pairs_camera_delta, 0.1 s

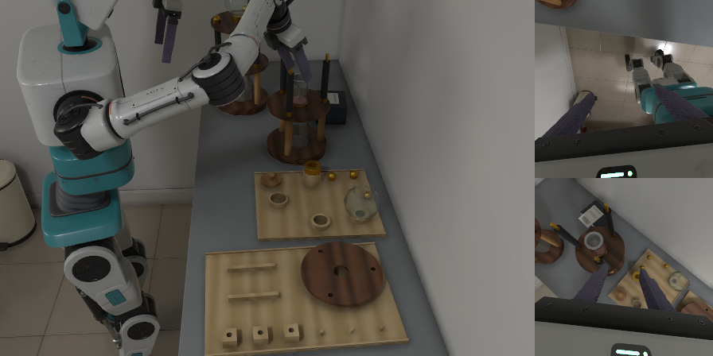R 84 -292 1355, 33 50 80, 59 55 -59, 66. L -313 -387 1497, -25 80 54, 32 59 -74, 128. Base. Camera 984, 0 -78 -63

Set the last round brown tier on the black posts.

R: position x=+6 y=+48 z=-25 rotation rx=-0.6 ry=+4.2 rz=+7.6 grip=+30 | L: position x=+0 y=+0 z=+0 | base forward=+0 left=+0 turn_left=+0.0
